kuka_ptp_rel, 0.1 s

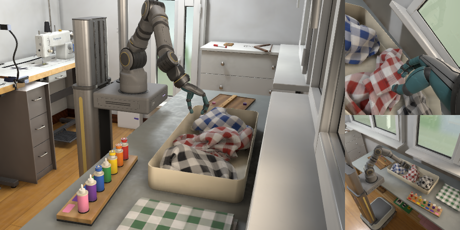R joints 24 28 -28 105 69 47 -102, 440 -278 162, 5 0 -100, 99 9 5, 29, tips 12 19 105, 20 60 106, 6 60 105. Torso joints 552. Base. Camera 724 -1535 580, -27 91 -32, 95 30 2

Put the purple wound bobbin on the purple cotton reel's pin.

PTP_REL {A1 -1.82, A2 -0.40, A3 1.37, A4 0.31, A5 -0.54, A6 -0.63, A7 -0.04}
GRIP(29.0)
